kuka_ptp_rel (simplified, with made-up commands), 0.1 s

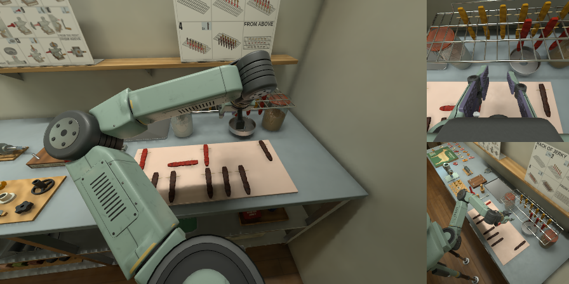R joints -46 107 59 127 102 101 102, 689 -113 201, 69 4 -72, 0 -100 -6, 38. Torso joints 561. Base. Head -6 43. Camera 238 -9 476, 73 -8 -68, -11 -99 0

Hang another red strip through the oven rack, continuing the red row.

PTP_REL {A1 -2.13, A2 -0.96, A3 1.23, A4 -0.90, A5 -3.31, A6 -0.68, A7 2.62}
